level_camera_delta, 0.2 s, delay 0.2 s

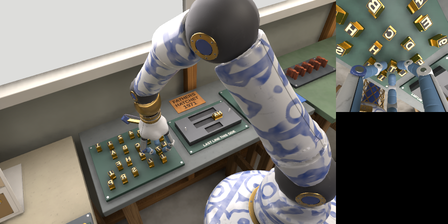R -74 634 489, 4 100 3, 75 -5 66, 26, tips 0 -21 146, 19 11 147, -18 11 147. Base. Camera 665, -4 69 72, 100 6 0

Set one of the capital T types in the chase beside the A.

R500505500500500500493t500505500i496497500m505497500 B500500500
